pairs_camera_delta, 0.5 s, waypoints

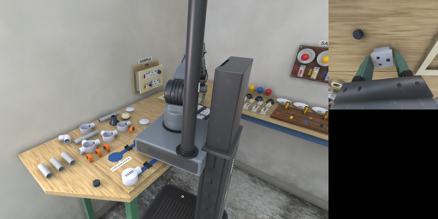R 263 -87 1447, 0 88 47, -87 -23 43, 54. Base. Camera 626, 0 -89 -46

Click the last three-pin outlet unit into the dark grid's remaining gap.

position x=+0 y=+3 z=+0 rotation rx=+0.1 ry=+0.0 rz=+0.0 grip=-22 | base forward=+0 left=+0 turn_left=+0.0
